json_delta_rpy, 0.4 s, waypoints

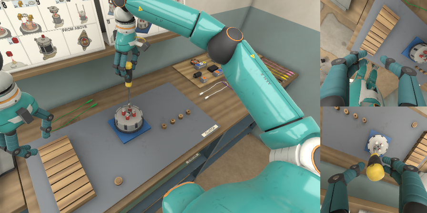R 596 -122 316, 0 -1 -100, -44 90 -1, 40, tips 0 -29 145, 12 27 147, -12 28 147. L 479 209 292, 0 0 -100, 50 -87 0, 30, tips 0 24 145, 12 -23 147, -12 -23 147. Base. Camera 130 133 692, 50 -47 -73, -60 -79 9

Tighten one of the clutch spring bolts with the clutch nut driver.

{"right": {"position": {"x": 0.7, "y": 1.6, "z": 0.0}, "rotation": {"roll": 0.2, "pitch": 0.2, "yaw": 55.1}, "grip": 0.34, "thumb": {"thumb_x": 0.0, "thumb_y": -1.9, "thumb_z": -0.1}, "index": {"index_x": 0.0, "index_y": 1.3, "index_z": -0.1}, "middle": {"middle_x": 0.0, "middle_y": 1.0, "middle_z": 0.0}}, "left": {"position": {"x": -0.1, "y": 0.2, "z": 0.2}, "thumb": {"thumb_x": 0.0, "thumb_y": 0.1, "thumb_z": 0.0}, "index": {"index_x": 0.0, "index_y": 0.6, "index_z": -0.1}}}
